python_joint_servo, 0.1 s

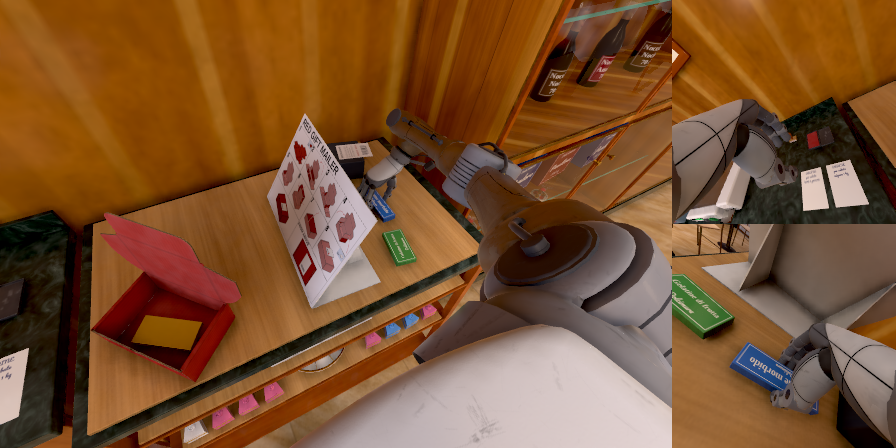R joints 37 52 -25 40 100 -83 -100, 589 -555 29, 1 3 -100, 22 98 3, 37, tips 14 22 134, 24 75 135, 6 76 135, -12 76 131. L joints 10 74 6 132 52 -78 47, 562 453 401, 21 1 -98, -97 -9 -21, 40, tips 14 -22 134, 25 -79 136, 6 -78 135, -11 -79 132. Torso joints 916. Base. Head -36 50. Camera 118 -46 723, 52 -38 -76, -59 -81 0
right.servo_j([0.645, 0.906, -0.441, 0.706, 1.750, -1.456, -1.753])
right.gripper.move(0.037)
right.move_thumb(0.014, 0.022, 0.134)
right.move_index(0.024, 0.075, 0.135)
right.move_middle(0.006, 0.076, 0.135)
right.move_ring(-0.012, 0.076, 0.131)
left.servo_j([0.176, 1.284, 0.096, 2.302, 0.899, -1.358, 0.822])
left.gripper.move(0.040)
left.move_thumb(0.014, -0.022, 0.134)
left.move_index(0.025, -0.079, 0.136)
left.move_middle(0.006, -0.078, 0.135)
left.move_ring(-0.011, -0.079, 0.132)
torso.move(0.916)
base.move(0.000, 0.000, 0.000)
head.move(-0.634, 0.866)

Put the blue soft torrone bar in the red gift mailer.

right.servo_j([0.622, 0.932, -0.431, 0.777, 1.761, -1.457, -1.710])
right.gripper.move(0.023)
right.move_thumb(0.015, 0.037, 0.131)
right.move_index(0.024, 0.067, 0.133)
right.move_middle(0.006, 0.071, 0.134)
right.move_ring(-0.012, 0.075, 0.131)
left.servo_j([0.175, 1.284, 0.098, 2.303, 0.899, -1.358, 0.822])
left.move_thumb(0.013, -0.022, 0.134)
left.move_index(0.024, -0.079, 0.135)
